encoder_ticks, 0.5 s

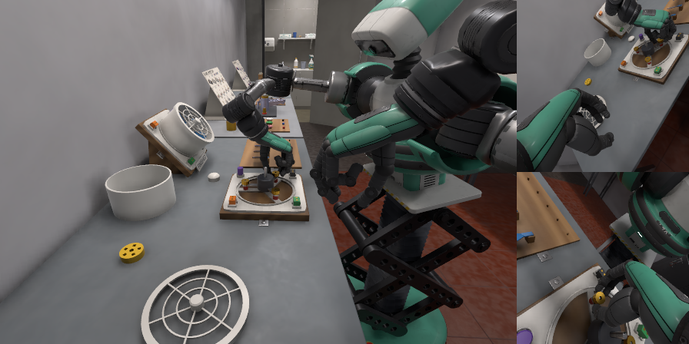R joints 111 16 -99 85 130 -105 -123, 404 -16 909, -1 2 -100, -97 -24 1, 20, tips 15 28 124, 24 63 126, 6 64 125, -10 40 66, -21 39 59. L joints 109 108 -67 125 116 -80 -13, 366 357 1048, 0 -1 -100, -82 58 0, 24, tips 15 -27 124, 24 -67 125, 6 -66 125, -10 -41 66, -21 -39 60. Torso joints 180. Camera 523 656 1237, -9 -90 -43, -99 11 -1
3307,2227,923,3016,3531,852,647,20,15,28,124,24,63,126,6,64,125,-10,40,66,-21,39,59,3291,3272,1284,3470,3363,1143,1897,24,15,-27,124,24,-67,125,6,-66,125,-10,-41,66,-21,-39,60,180

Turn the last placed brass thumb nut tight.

3310,2329,923,3081,3580,1015,904,0,18,54,115,22,49,121,6,52,120,-10,41,63,-21,39,57,3292,3272,1285,3470,3365,1142,1897,24,15,-27,124,24,-67,125,6,-67,125,-10,-41,66,-21,-39,60,179
